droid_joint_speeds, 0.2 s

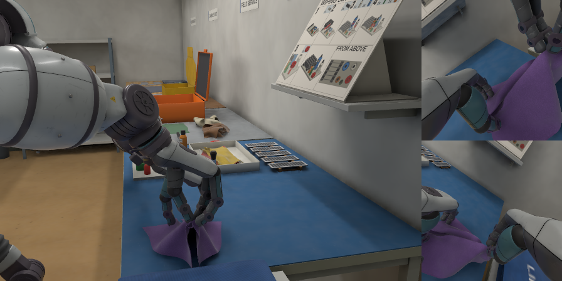R joints 90 84 -86 125 45 -49 56, 596 -393 114, 1 1 -100, 100 4 1, 0, tips 21 47 152, 30 65 154, 6 65 154. L joints 78 7 -84 102 17 -98 87, 596 -224 31, 1 0 -100, -100 -3 -1, 60, tips 21 -18 154, 30 -98 155, 6 -98 154. Torso joints 468. Base. Camera 512 -1118 455, 16 96 -25, 99 -17 -2

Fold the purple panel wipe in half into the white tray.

[0.00, 0.00, 0.00, 0.00, 0.00, 0.00, 0.00, 1.00, 0.000, 0.000, 0.000, 0.000, 0.000, 0.000, 0.000, 0.000, 0.000, -0.03, 0.01, -0.02, -0.04, -0.03, 0.05, 0.00, 0.49, 0.000, 0.000, 0.000, 0.000, 0.000, 0.000, 0.000, 0.000, 0.000, 0.000, 0.000, 0.000, 0.00]
